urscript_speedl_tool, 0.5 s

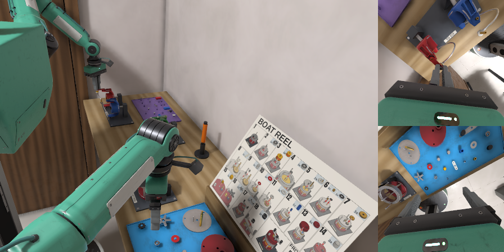R -42 537 506, 0 100 0, 6 0 -100, 110. L -442 601 1370, 0 100 0, -47 0 -88, 8. Base. Camera 1536, 4 50 86, 100 -8 0

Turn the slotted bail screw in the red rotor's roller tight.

speedl(in_tool([0.000, 0.000, 0.000, 0.00, 0.00, 0.00]), a=5) # right
rq_move(0) # right
speedl(in_tool([0.000, 0.001, 0.000, 0.00, 0.00, 2.08]), a=5) # left
rq_move(255) # left
set_base([0.000, 0.000, 0.000])
